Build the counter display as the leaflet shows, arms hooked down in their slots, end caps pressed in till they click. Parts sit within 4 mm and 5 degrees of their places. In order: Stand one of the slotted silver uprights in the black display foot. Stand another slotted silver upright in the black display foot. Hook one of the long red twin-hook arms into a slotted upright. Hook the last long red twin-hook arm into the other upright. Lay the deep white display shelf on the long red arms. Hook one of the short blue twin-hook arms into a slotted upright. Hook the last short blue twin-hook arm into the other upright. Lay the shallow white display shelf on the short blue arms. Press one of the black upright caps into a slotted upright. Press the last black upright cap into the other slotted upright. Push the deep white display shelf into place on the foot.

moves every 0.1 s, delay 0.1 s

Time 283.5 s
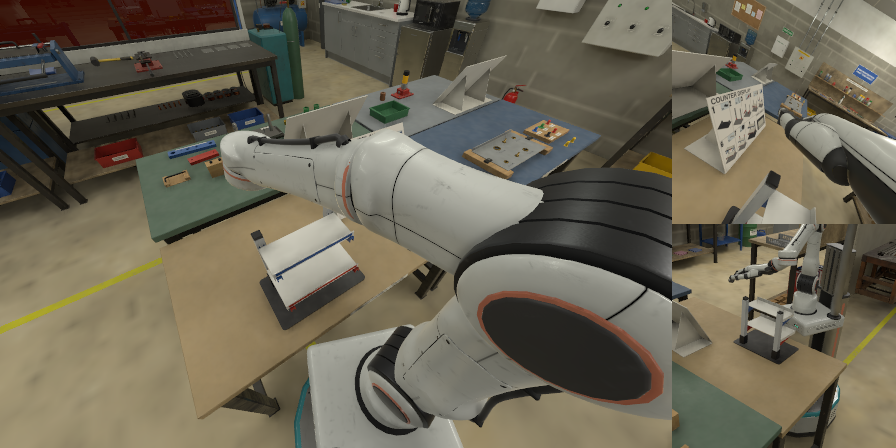C550 R494613372511597523580478556000t577624622i524643678m505630677r478647669l446649640e534530264 E489549

Rt456441494i500428499m504432429r508411429l522405452
Rt468461490i502466494r504467442l505449444
Rt482479493i500490498r501496478l506490468
Rt494496496i500494498m500499496r500500491l505500492
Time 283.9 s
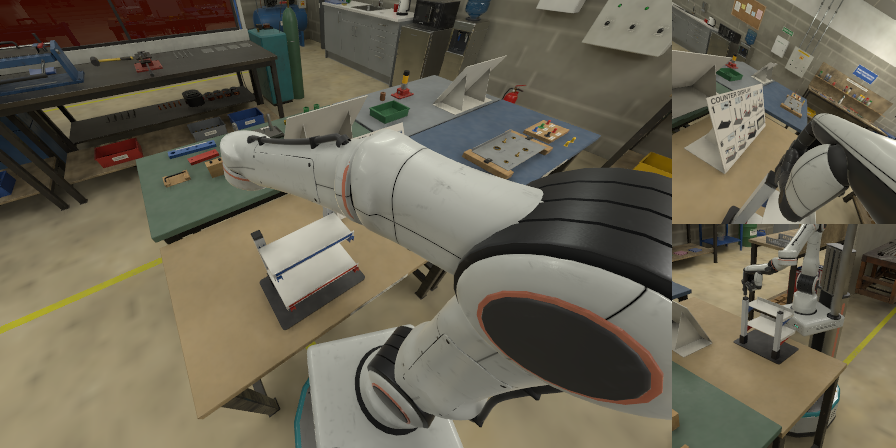C549 R494613372511597523580478556000t534566616i524571678m509562607r486556600l466554591e534530264 E489549

Rt498497499i500498499l503501494
R500501499t498498499i500499500l502501495
R499504499
R499505499
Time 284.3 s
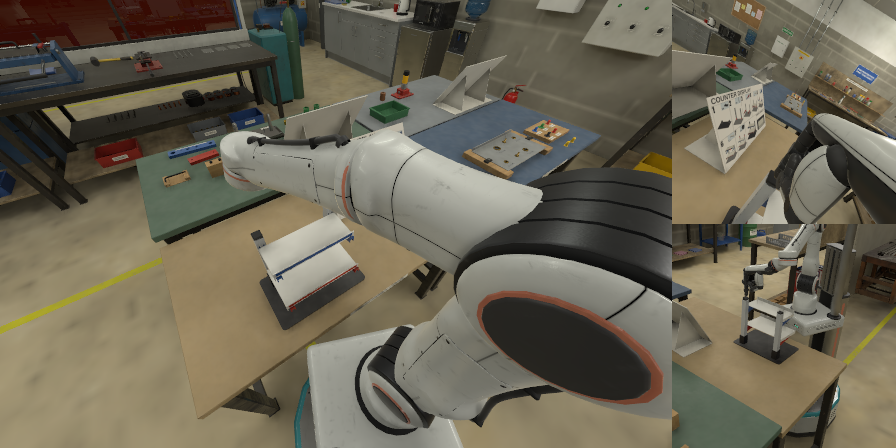C549 R493614371511597524580478556000t531563614i524568677m509562605r486557594l469555585e534530265 E489549

R500505500
R500503500
R501503500
R501502499
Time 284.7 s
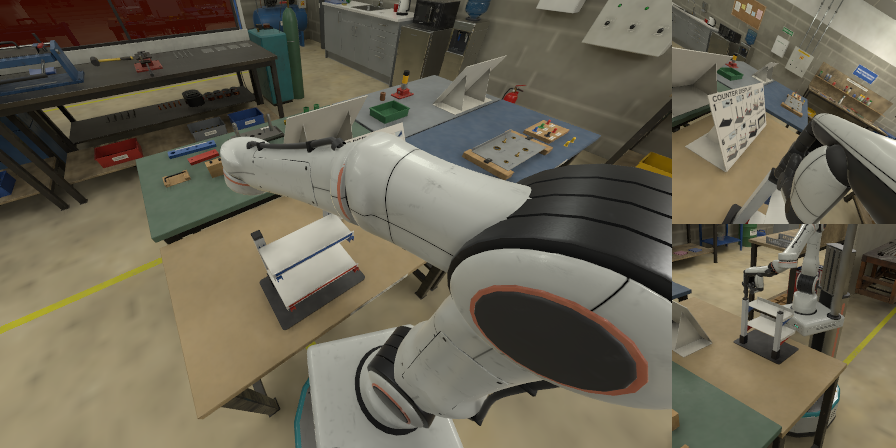C550 R493616371511597524580478556000t530563614i524568677m509562605r486557594l469555585e533530265 E489549

R501503499
R501503500i500499500
R501504500
R501505500
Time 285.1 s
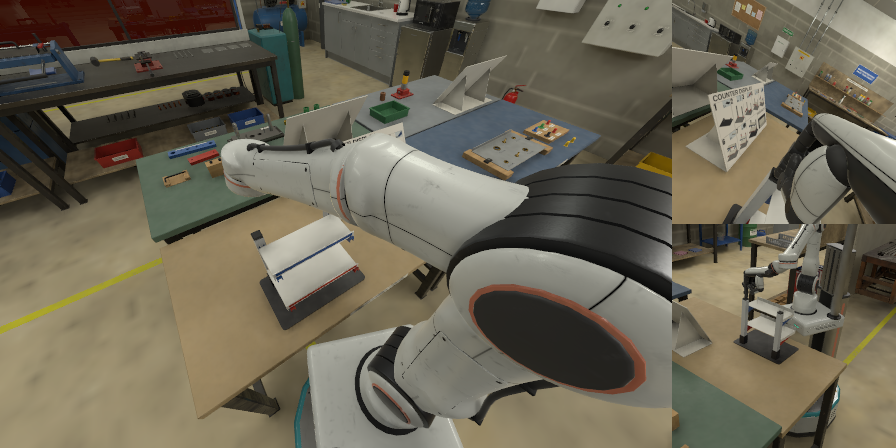C549 R493616372511597524580477556000t530562614i524567677m509562605r486557594l469555585e533530265 E489549

R501505499
R501507499
R501508500
R501509500
R501510500i500501500
R500500501500500500500
R501500500499500500500i500503501
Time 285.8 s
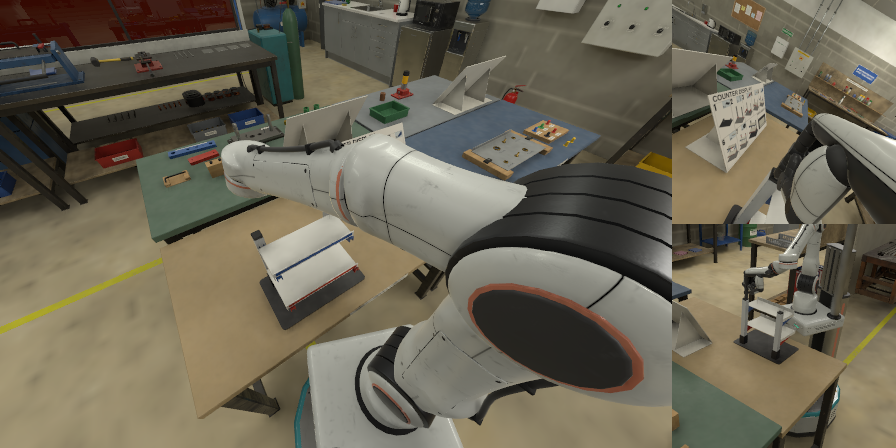C549 R493616372511596525580477555000t530562614i525567676m509562605r486557594l469555585e533531266 E489549

R501500500
Ri499503501
Ri499503501
Ri499503501
Ri499504501
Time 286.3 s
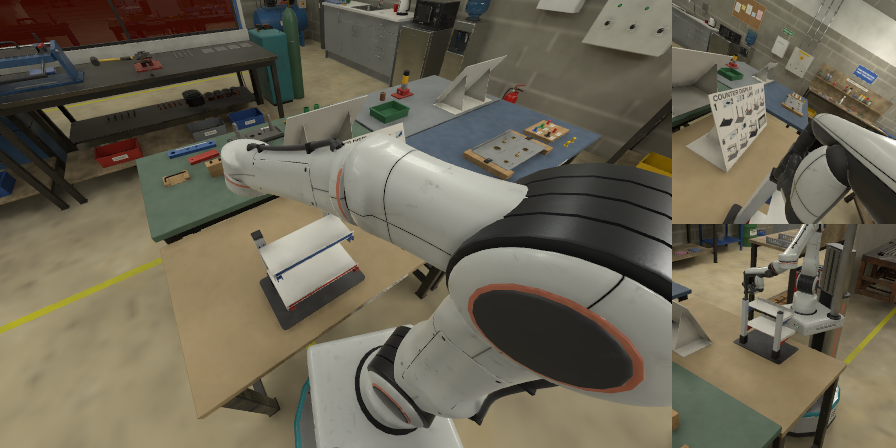C549 R493616372511597524580477556000t530562614i525567676m509562605r486557594l469555585e533530265 E489549

R502497499
R502493499
R501487500i499503501
R500484501i500502501
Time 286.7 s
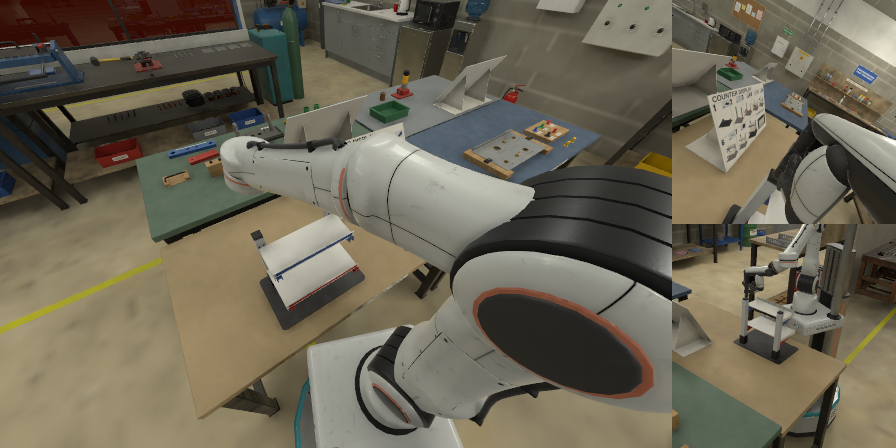C550 R493613371511597524580477556000t530562614i525567676m509562605r486557594l469555585e534530265 E489549

R499482502
R499482503
R498484504
R497488504
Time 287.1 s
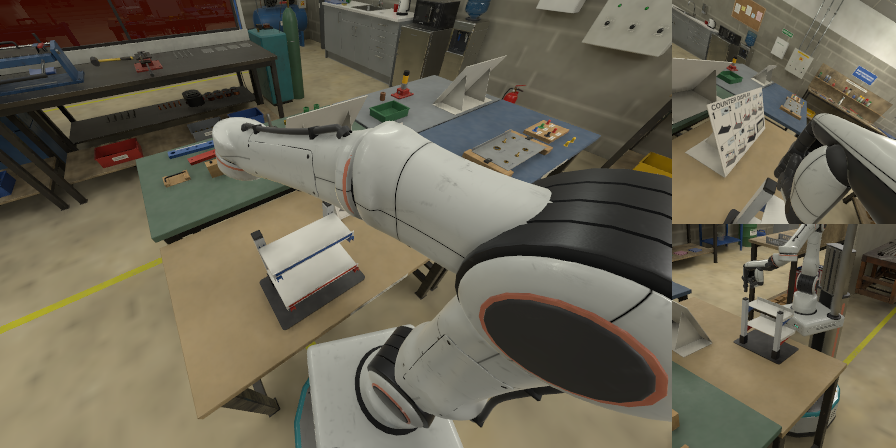C549 R492606373511597524580477556000t530562614i525568677m509562605r486557594l469555585e534530264 E489549

R497490505
R497489506
R497489506
R497490505
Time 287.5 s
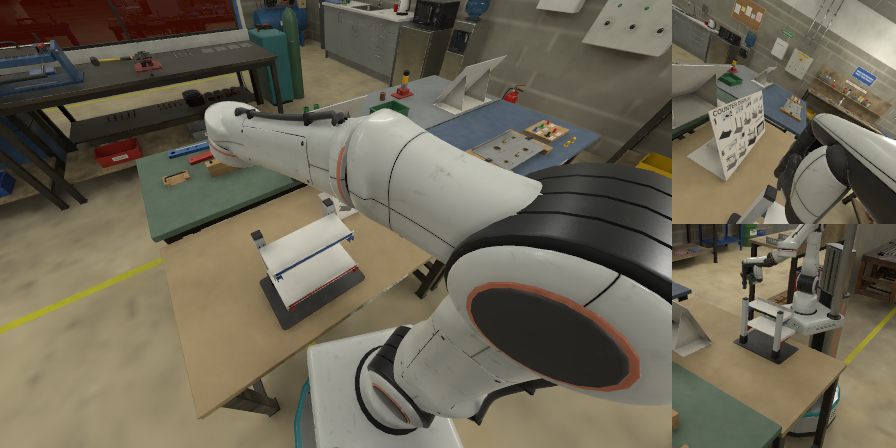C550 R490601375511597524580477556000t530562614i525568677m509562605r486557594l469555585e532530266 E489549

R497490505
R497490505
R497490505
R498490505
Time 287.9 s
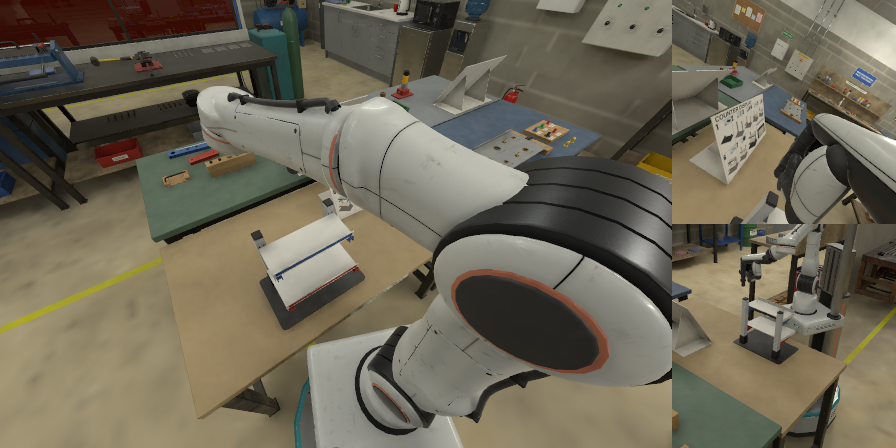C550 R489597377511597524580477556000t530562614i525568677m509562605r486557594l469555585e531530268 E489549

R498491505
R498493504
R499494502
R500496501500500501500
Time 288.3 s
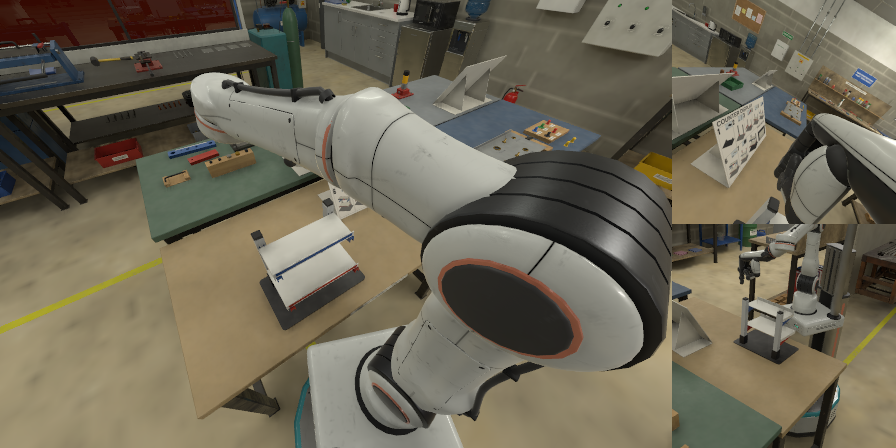C550 R488594379511597524580477555000t530562614i525568677m509562605r486557594l469555585e529530269 E489549

hold
R501499500
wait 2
R501499500t500501501i499502500
Rt499501515i498518504m500500511r500499504
Rt496482548i499545506m499508538r500498526l501497514
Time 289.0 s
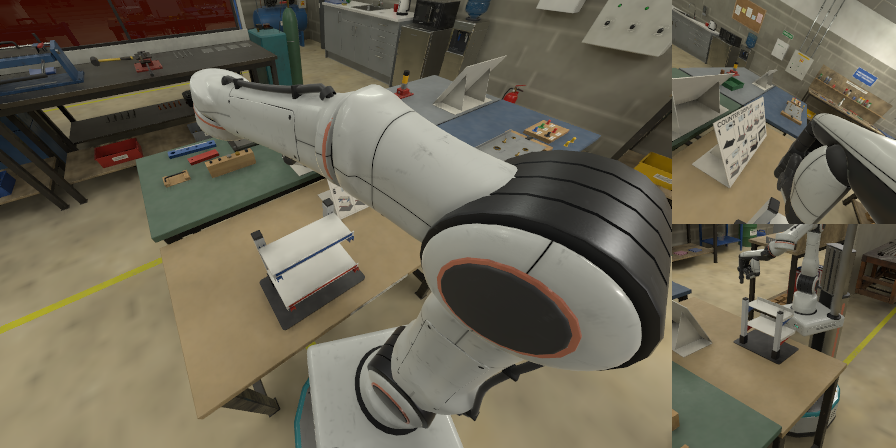C550 R487593379510597524580478556000t530563615i524570677m509562606r486557594l469555585e529530269 E489549

Rt493445559i500560502m497544563r497529565l499508549
Rt493430540i503548498m502574555r496577571l494550566
Rt496447512i504527496m498571529r498583545l489590542
Rt499474499i504513497m497542506r500558509l495571510
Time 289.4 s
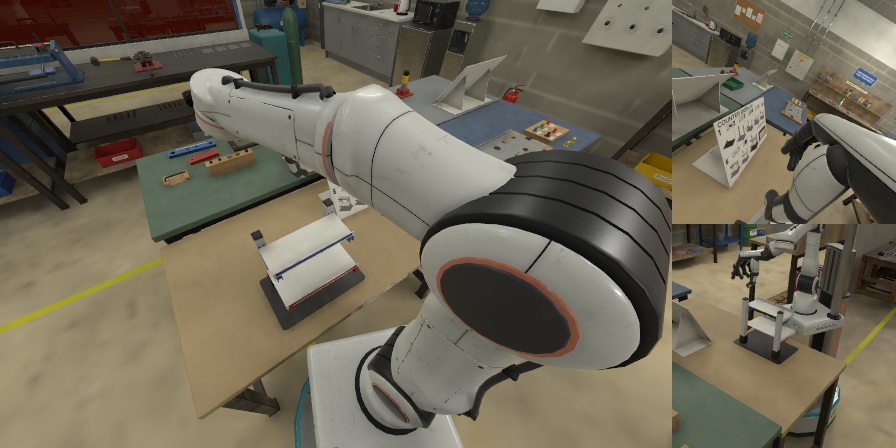C550 R487593380510597524580478556104t522502678i526635680m508620677r482610673l466586651e529530269 E489549

Rt500489498i504512497m498518500l498534493
Ri501508498r500510498l501510495
Ri500504499
Rt503501500i500503499l499506497
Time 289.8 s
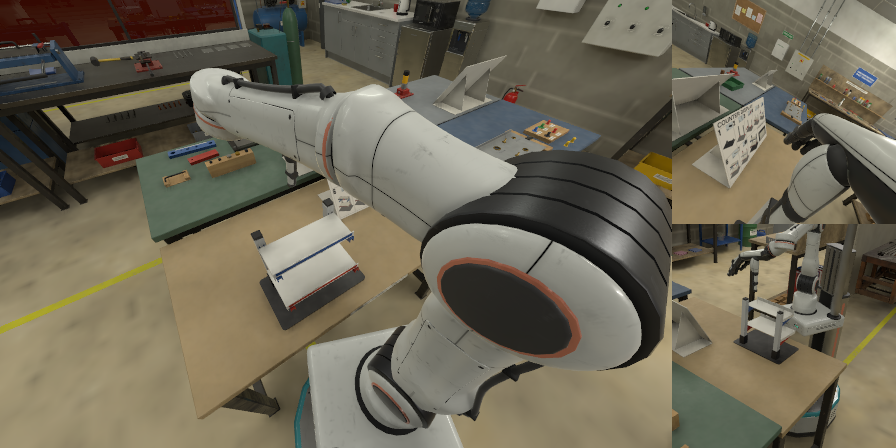C550 R487593379510597524580478556136t522485675i530648677m505649678r483649673l461641649e529530269 E489549

Rt538525503i501515493m500509499r500503499
Rt575567489i503529485m500528495r498516494l497507496
Rt577605461i506546468m501552480r496528488l493509494
Rt530620437i507544465m501546477r494539478l487523481
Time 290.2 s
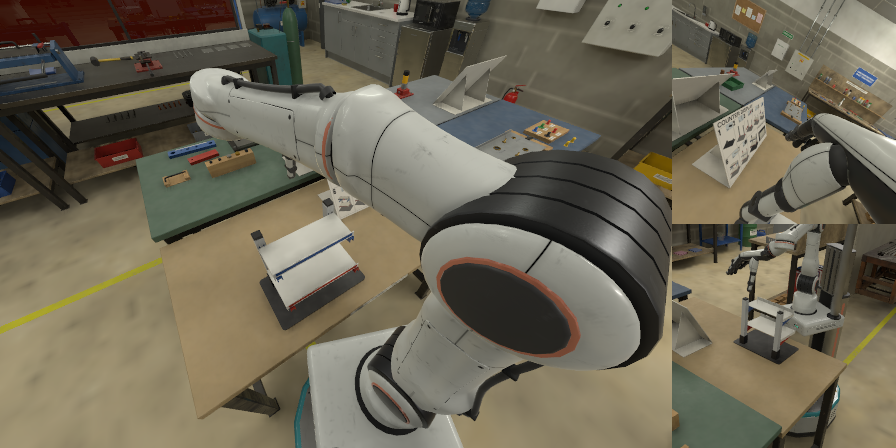C550 R487593380510597524580478555117t586531672i532668668m505671675r481661669l459647646e529530269 E489549

Rt482593445i504526476m501533476r495538472l486527475
Ri502509489m500517484r497524480l490520481
Rt483516492i501500499m500508492l495511487
Rt495497506i501491509m500480516r500494506
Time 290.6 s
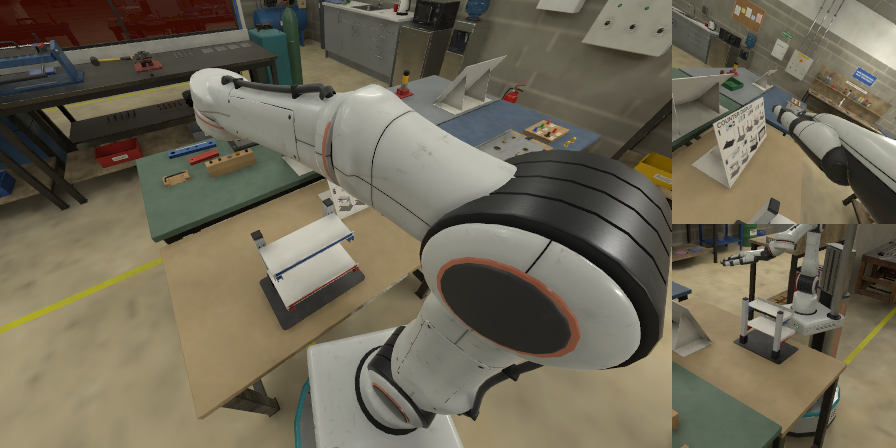C550 R487593379510597524580478555045t586643608i538702639m506716646r475704640l444673624e529530269 E489549

Rt491487517i502476521m500400533r503446531l501479517
Rt479479522i503468525m501350485r508374513l513417526
Rt465478517i502467521m501381427r510364446l523383484
Rt468487508m501449424r507417416l520413437
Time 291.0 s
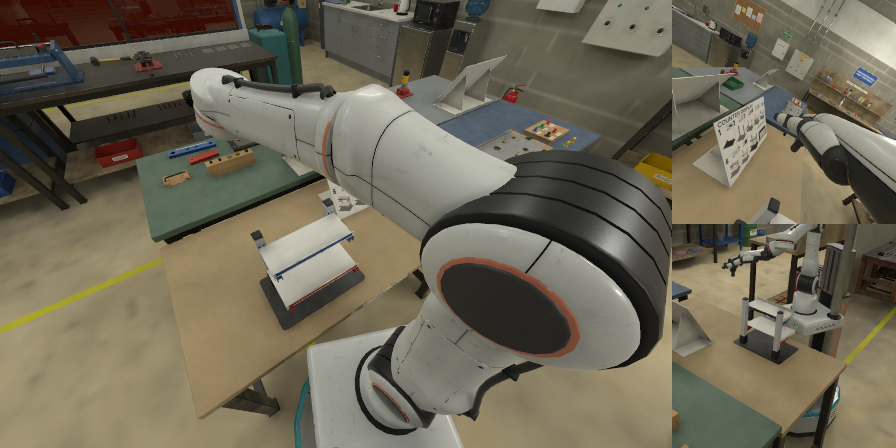C550 R487593379510597523580478556000t578620631i541673664m507578655r482599666l452612649e529531269 E489549

Rt475495501r502480442l514470437
Rt489490494i500496502m500499490r500500483l503499470
Rt501494497m500501492r500502492l501501492
R500500499t500497499r500502494l500500497
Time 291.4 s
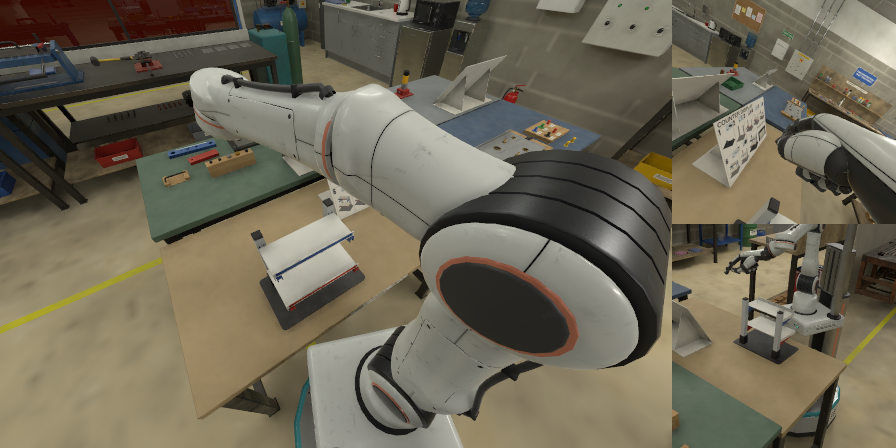C550 R487593379510597523580478556000t547615634i541657672m507556596r486551589l469553579e529531269 E489549

R498500496499500499500t500497500
R495501492499499498500t499496500
R490503489498498497500
R485504484497498496500
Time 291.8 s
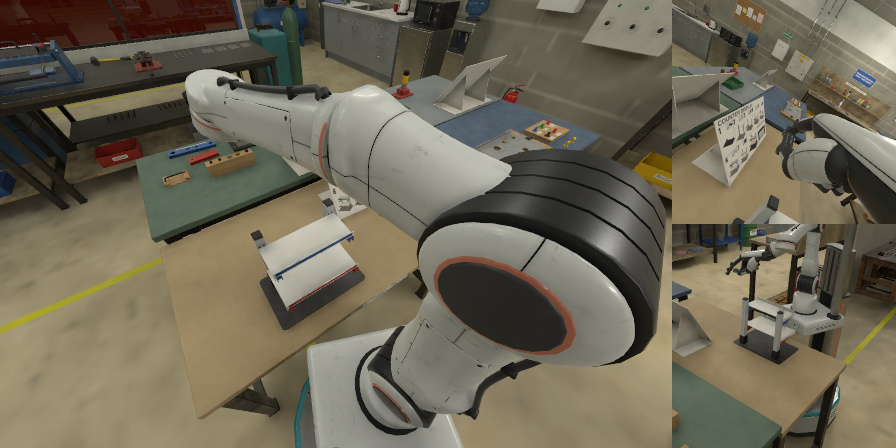C550 R485594377512597523579477557000t546611634i541656673m507557591r486553584l469553577e529531269 E489549

R481505480496498495500
R478507476496498494500
R476508473495497493500
R474508472495496493500
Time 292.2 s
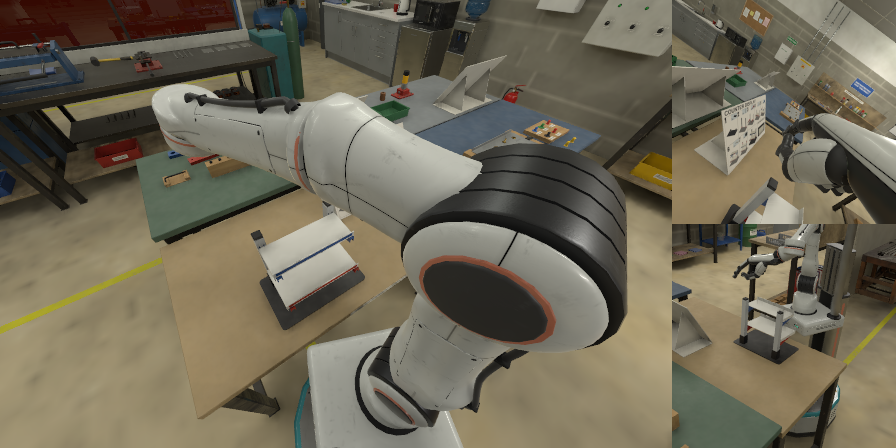C550 R477596368520596519575473560000t546611634i541656673m507557591r486553584l469553577e524531272 E489549

R475508471495496494500
R476508472495496494500
R476509472495496493500
R476510473495497493500
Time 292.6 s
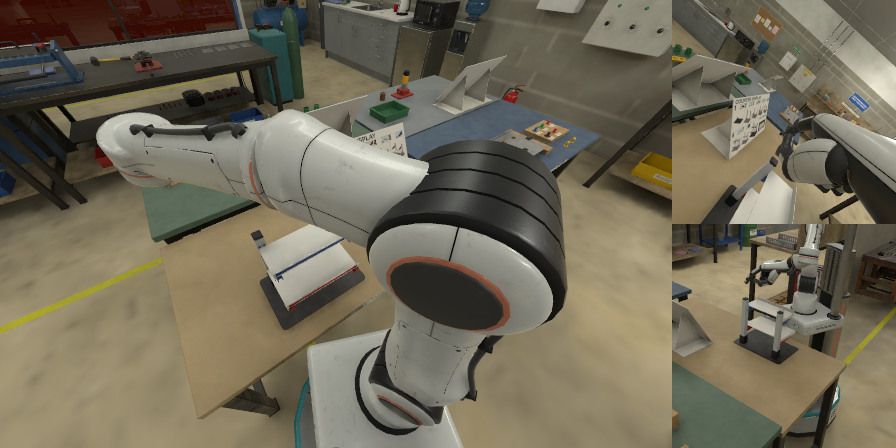C549 R466599355529595514568469566000t546611634i541656673m507557591r486553584l469553577e518532273 E489549

R477510473496496494500
R478509473496496494500
R479509473496496494500
R478511473496495495500
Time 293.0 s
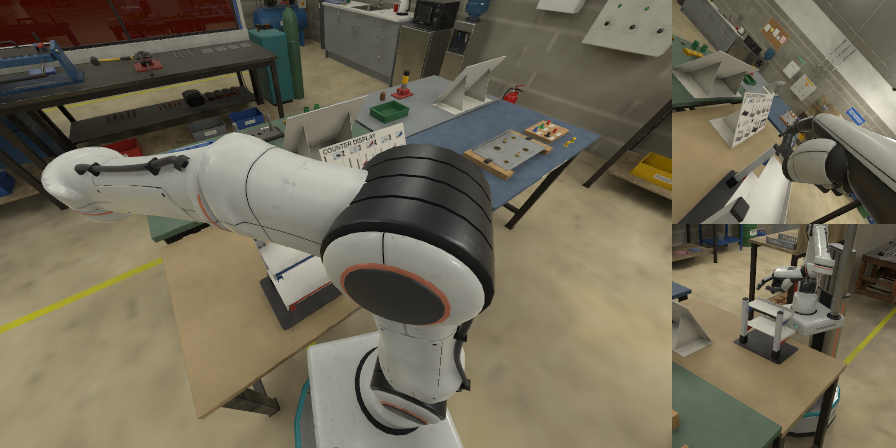C549 R457603343538592512561466572000t546611634i541656673m507557591r486553584l469553577e509534274 E489549

R479511474496495495500
R480512475496495495500
R480512476497495495500
R482513476497495495500
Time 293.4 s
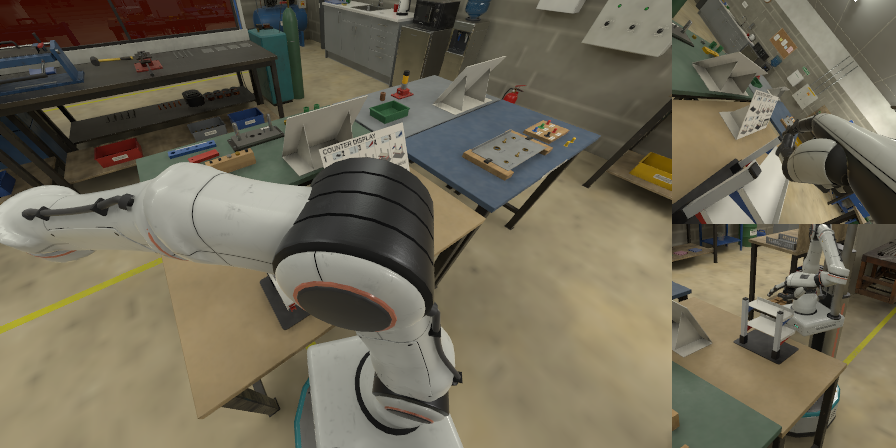C549 R447608332545589511552464578000t546611634i541656673m507557591r486553584l469553577e501536273 E489549

R483515477497495496500
R484516477496495496500
R485518478496494496500
R488520480496494497500
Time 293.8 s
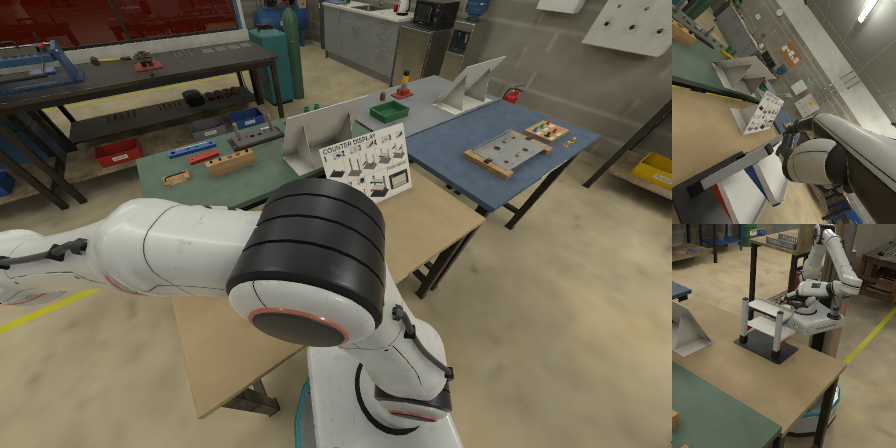C549 R440615322551585512543463583000t546611634i541656673m507557591r486553584l469553577e493539271 E489549

R491523482496495497500
R493526484496496496500
R495529485496497496500
R497531487495497496500
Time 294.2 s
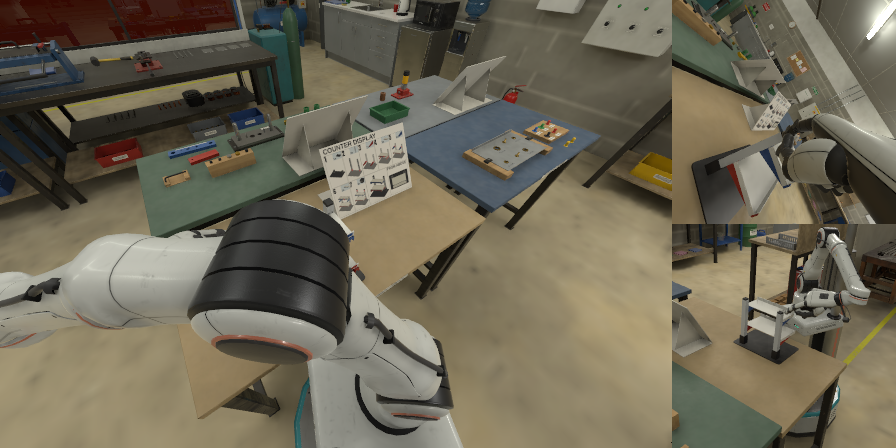C549 R435626314556582511534465587000t546611634i541656673m507557591r486553584l469553577e487543269 E489549

R500533489495497496500
R502535490495497496500
R503536490495498496500
R504536491495498496500
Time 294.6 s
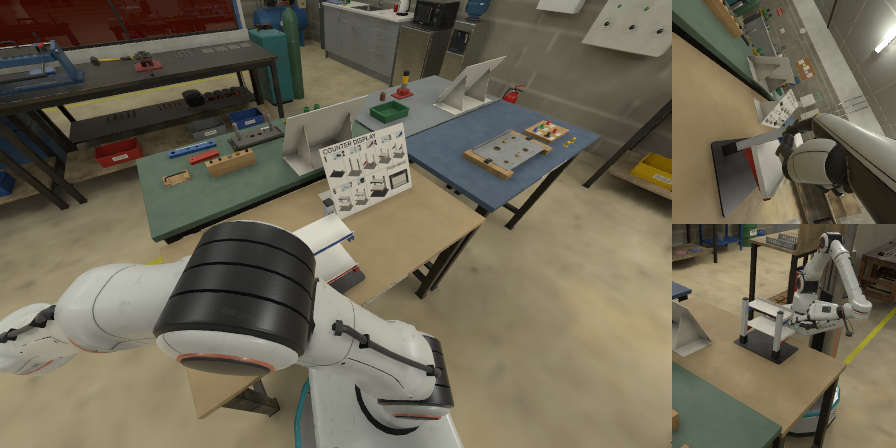C549 R436641309562578508527469591000t546611634i541656673m507557591r486553584l469553577e480548268 E489549

R506535493495498497500
R509531495496498498500
R510526497497498499500
R511522498497499499500
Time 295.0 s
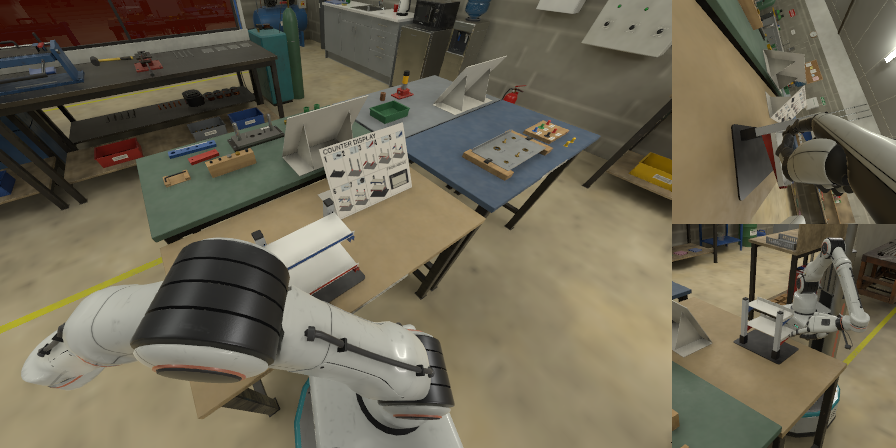C549 R439655306566575505523473593000t546611634i541656673m507557591r486553584l469553577e475552267 E489549

R511517501
R511512503499500500500
R510508503
R508505503
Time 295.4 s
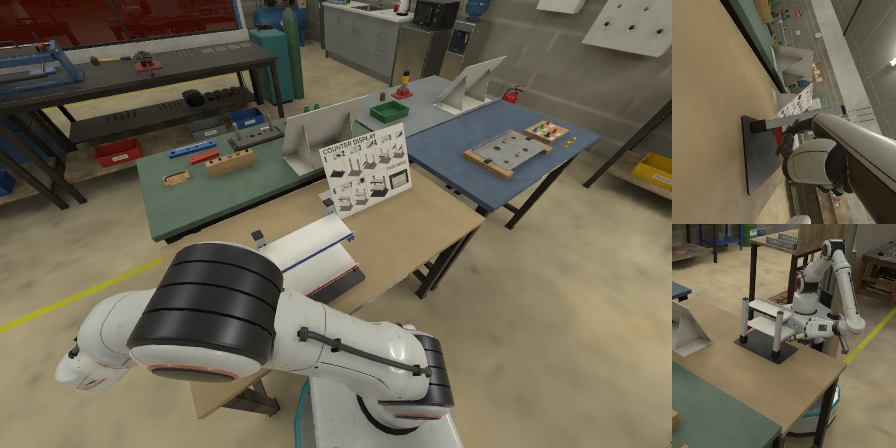C549 R443662307567574504522475594000t546611634i541656673m507557591r486553584l469553577e474552268 E489549

R506503502
R504501501
hold
hold
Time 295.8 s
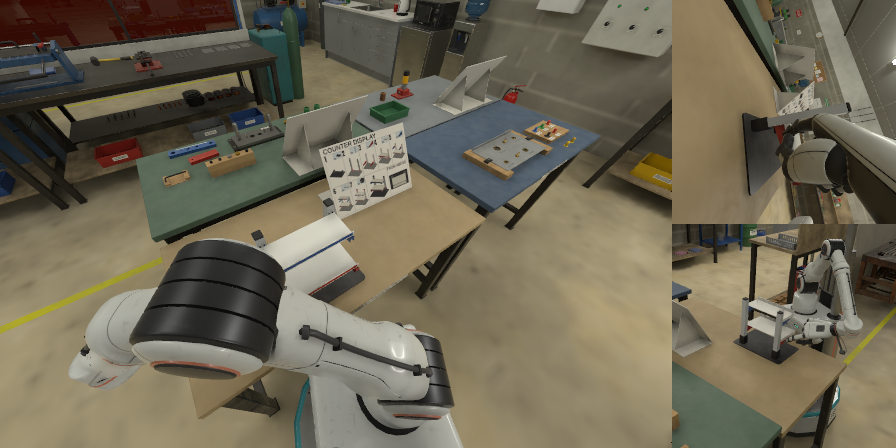C549 R445664307567574504522475594000t546611634i541656673m507557591r486553584l469553577e475552268 E489549

hold
R501499501
R502498503
R503498505
R504498505
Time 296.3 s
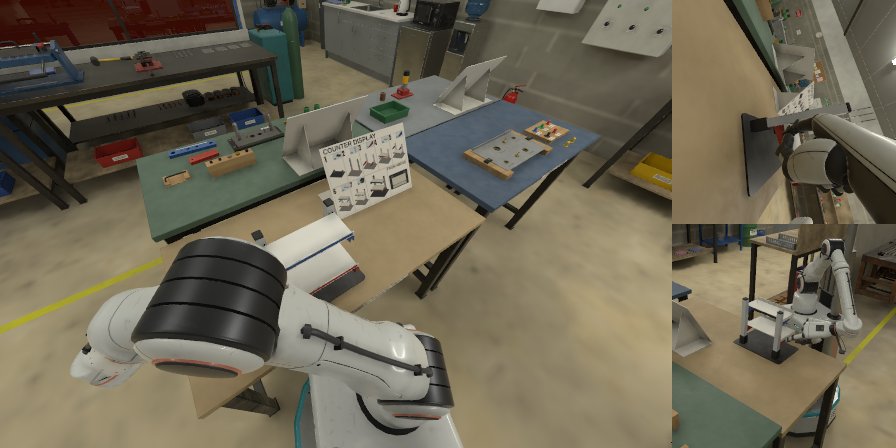C549 R446663308567574504522475594000t546611634i541656673m507557591r486553584l469553577e475551269 E489549

R504499504
R504499503
R504499502
R504500501i500501499
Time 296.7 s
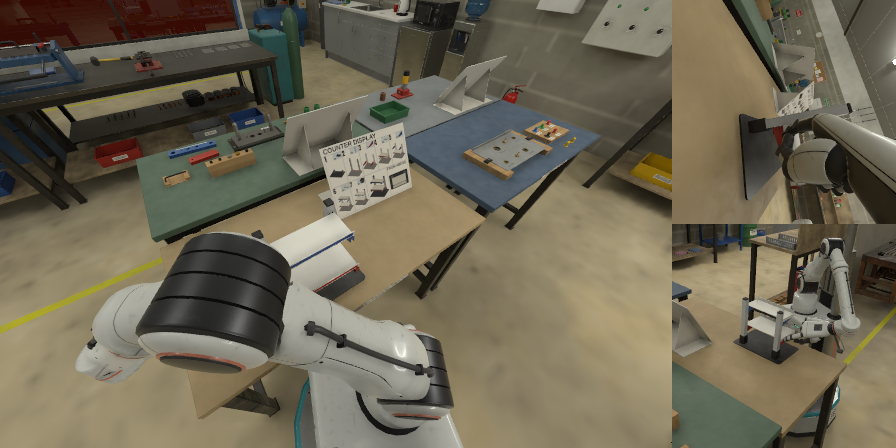C549 R447663310567574504522475594000t546611634i541655673m507557591r486553584l469553577e476551269 E489549

hold
hold
R502499500i499501499
R500498500
R498498499
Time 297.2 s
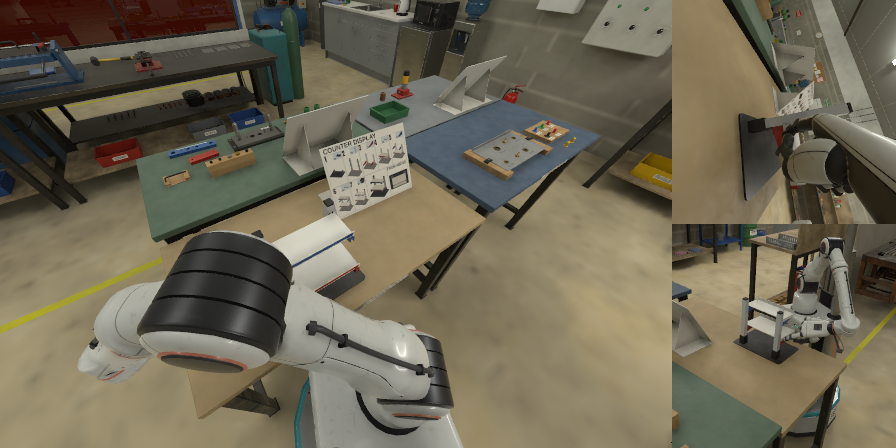C549 R447663310567574504522475594000t546611634i541656672m507557591r486553584l469553577e476550269 E489549

R495497497
R493495496i500500501
R491494495
R490494494
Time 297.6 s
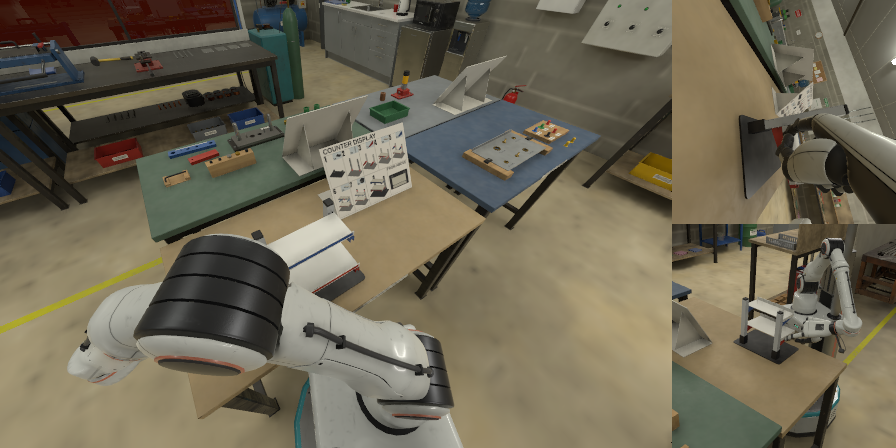C549 R444661308567574504522475594000t546611634i540657672m507557591r486553584l469553577e475551269 E489549

R489494493
R488494492
R489495491
R491495491
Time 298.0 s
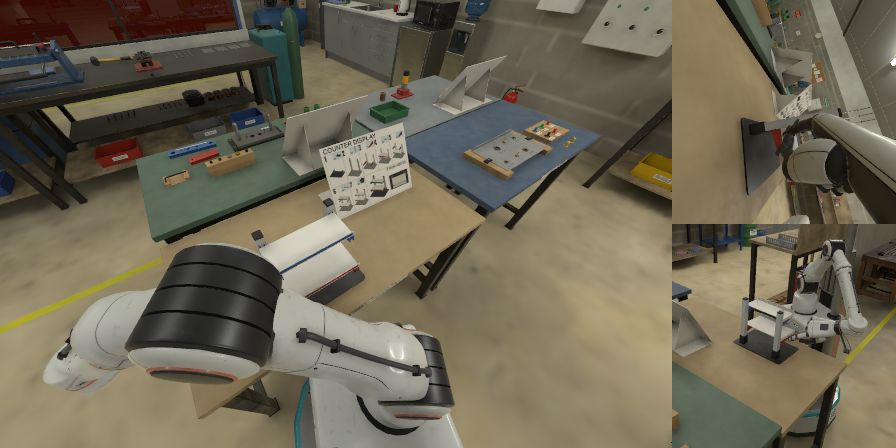C549 R438659305567574504522475594000t546611634i540656672m507557591r486553584l469553577e473553267 E489549

R493496491
R494497492
R494497492500500499500
R494497492
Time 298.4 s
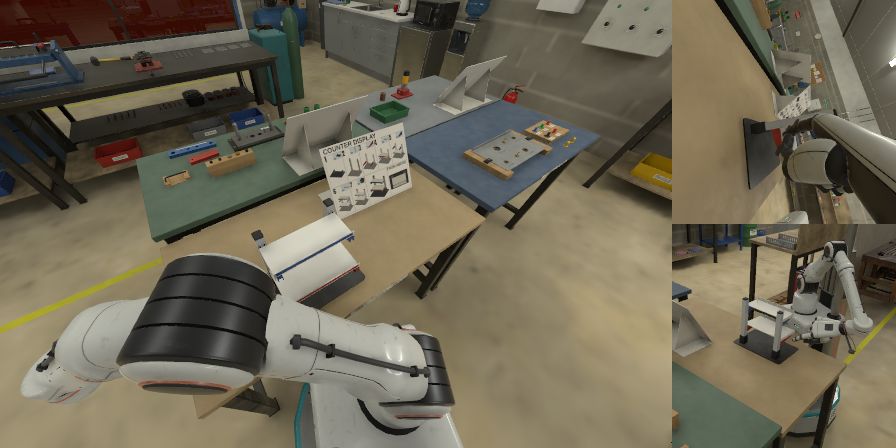C549 R435658301567574504522475594000t546611634i540656672m507557591r486553584l469553577e472554265 E489549

R494497491
R495497491
R494497492
R494497492
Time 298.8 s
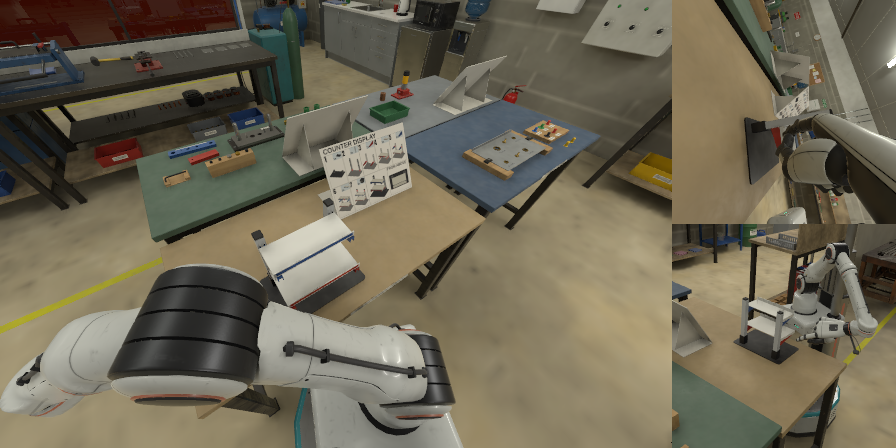C549 R432656297568573504522474594000t546611634i540656672m507557591r486553584l469553577e470556264 E489549

R494497492
R495498492
R495498492
R495497492
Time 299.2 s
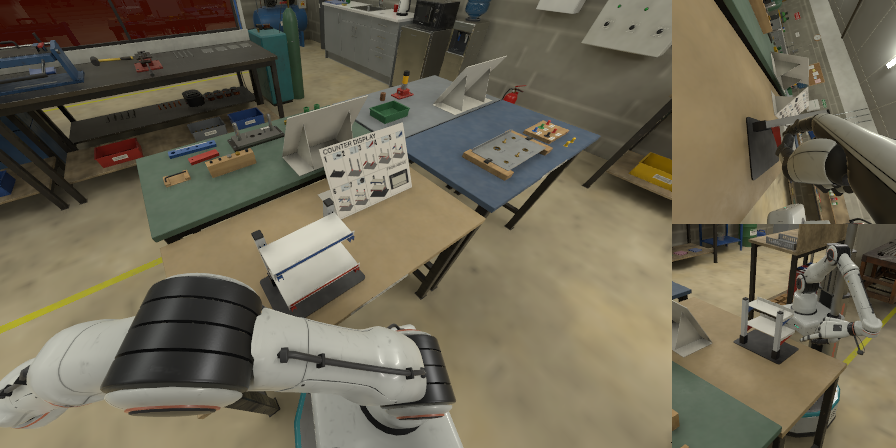C549 R429656294568573504522474594000t546611634i540656672m507557591r486553584l469553577e469557262 E489549

R495497492
R495497492
R494497493
R495498492
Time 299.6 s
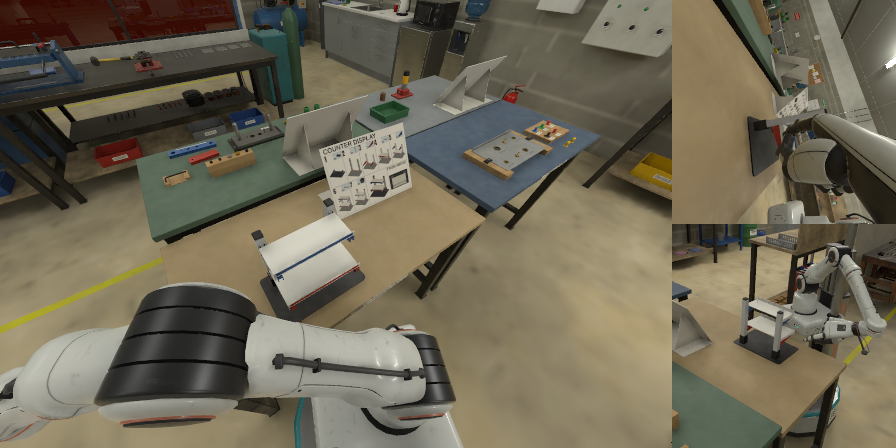C549 R426654290568573504522474594000t546611634i540656672m507557591r486553584l469553577e468559261 E489549

R495498492
R495497493
R495497493
R496498492
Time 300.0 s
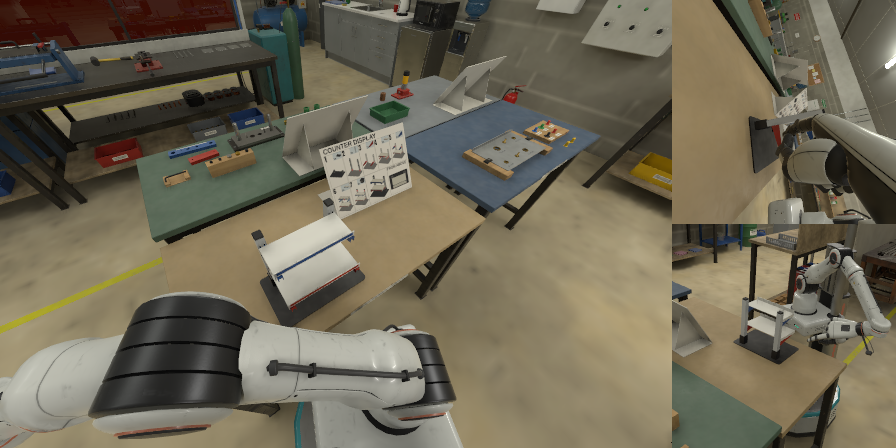C549 R425653292568573503523474594000t546611634i540656672m507557591r486553584l469553577e468560264 E489549

R496498492
R495497493
R495497493499500501500
R495498493
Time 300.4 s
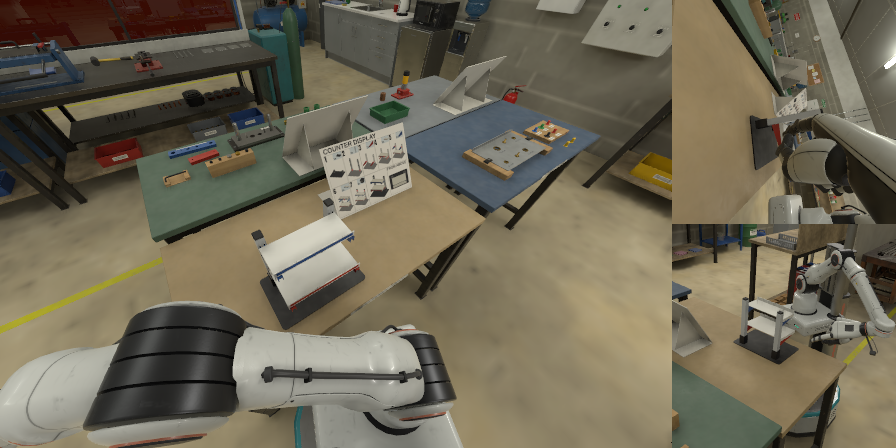C549 R423652288567574503523475594000t546611634i540656672m507557591r486553584l469553577e466561263 E489549

R496498494
R497498495
R498498495
R499499496
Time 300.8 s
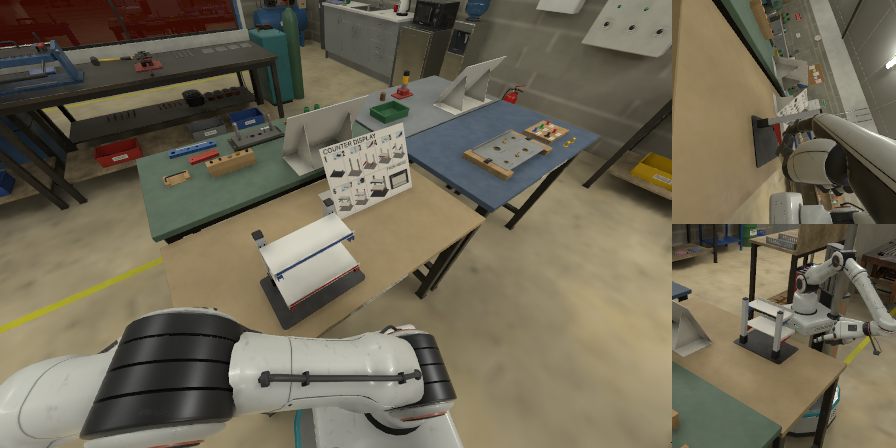C549 R421651286567574503523475594000t546611634i540656672m507557591r486553584l469553577e466562262 E489549

R499499498
R499499499500500501500
hold
hold
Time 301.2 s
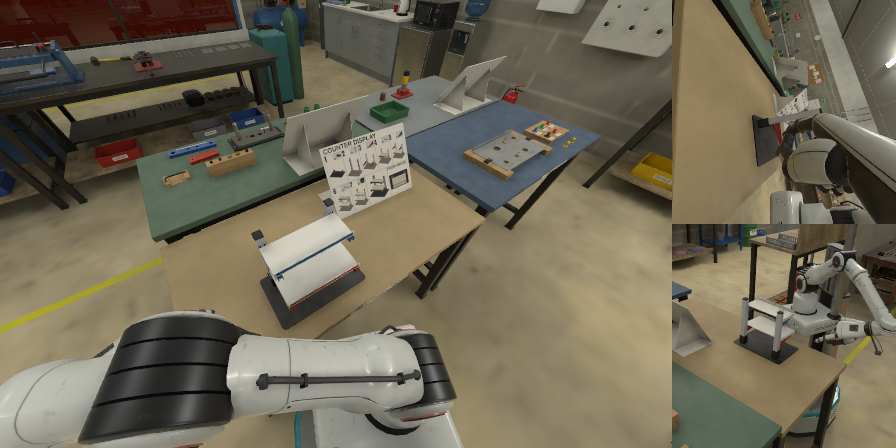C549 R420651285567574503523475594000t546611634i540656672m507557591r486553584l469553577e465563261 E489549

hold
hold
hold
R501499501
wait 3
Rt500498503m500500501
Rt499480521i497498501m500498517r500499503l501499502
Rt492447540i493495503m500514557r499499538l503492516
Rt481397539i491500502m499560579r497536580l500508557
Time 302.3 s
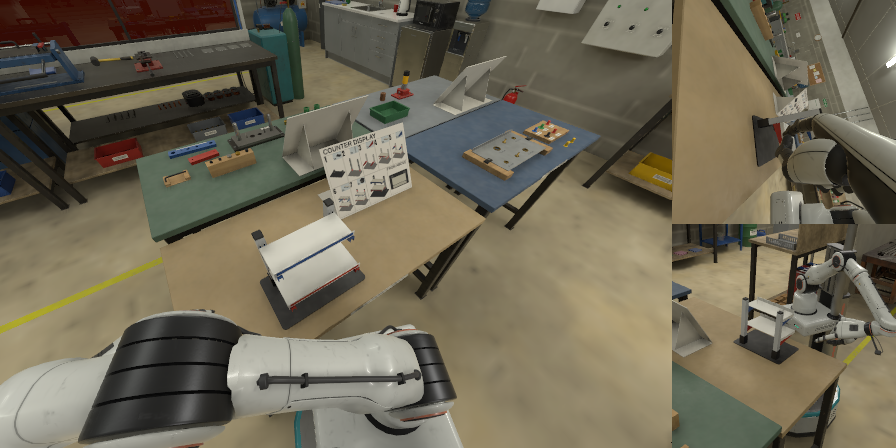C549 R420651285567574503523475594000t546598649i538655673m507554604r486551587l469552579e465563261 E489549

Rt483410521i493497502m499589561r495583580l493557573
Rt485443501i496495502m498563524r497593542l491596545
Rt491472494l492581506
Rt495483495i500497501m500514499r501521497l496537492
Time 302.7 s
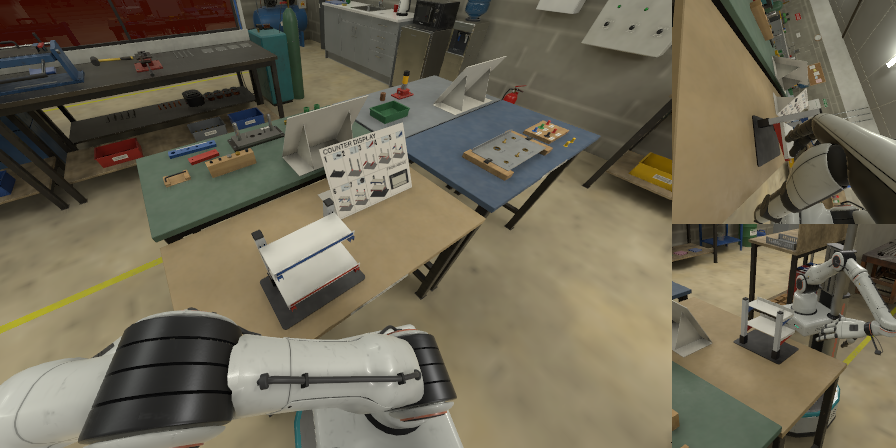C549 R420651285567575503523475594124t525498679i530650676m506637678r482638675l462625654e466562261 E489549

Rm500512500r500507498l500511495
Rl500504498
Rt500499500
hold
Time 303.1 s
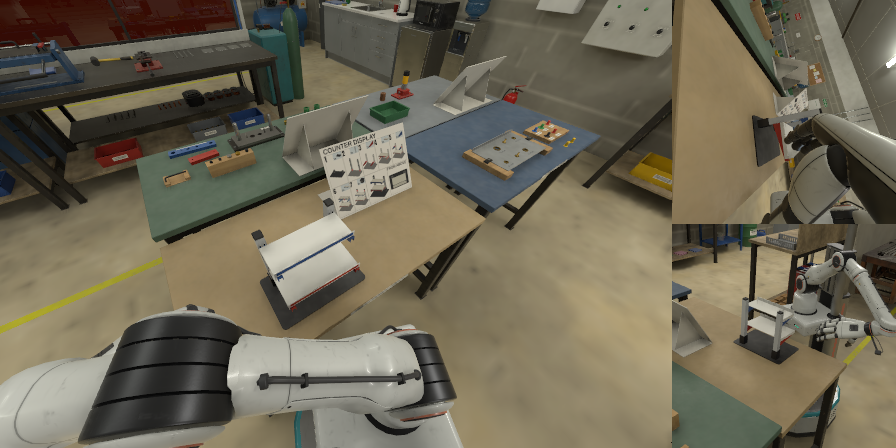C549 R420651285567574503523475594136t522484675i530649677m506649678r482650672l460647646e465563261 E489549

hold
hold
hold
hold
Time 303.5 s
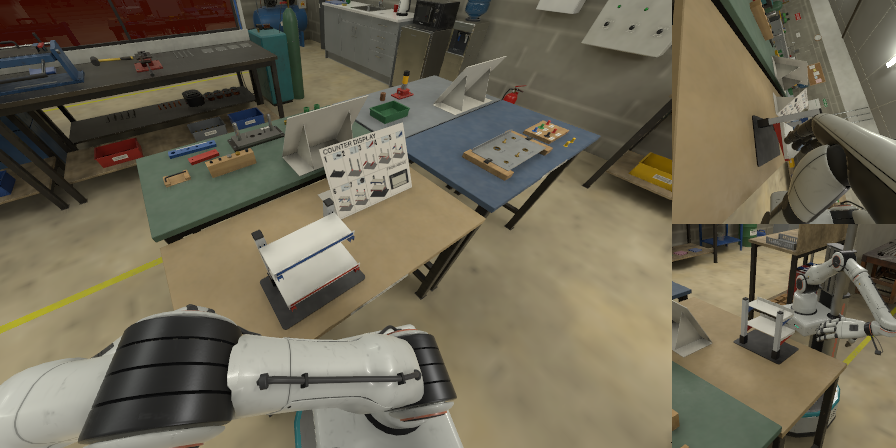C549 R420651285567574503523475594136t522484675i530648677m506649678r482650672l460647646e465563261 E489549

hold
hold
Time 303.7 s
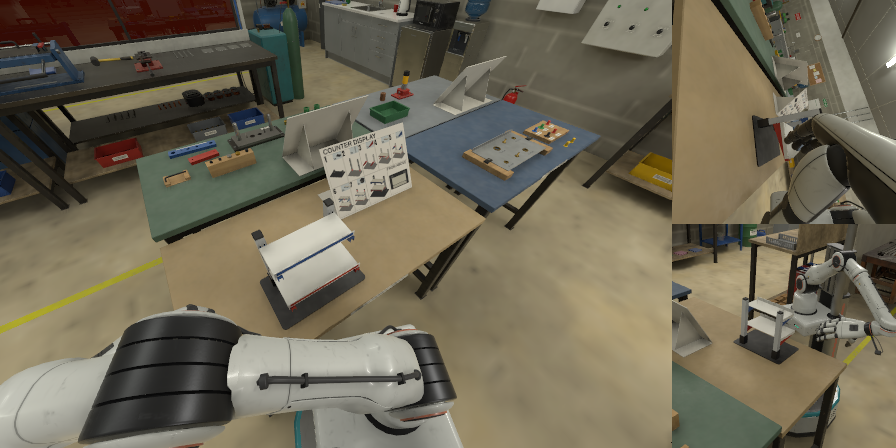C549 R420651285567574503523475594136t522484675i530648677m506649678r482650672l460647646e465563261 E489549

hold
hold
hold
hold
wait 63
done
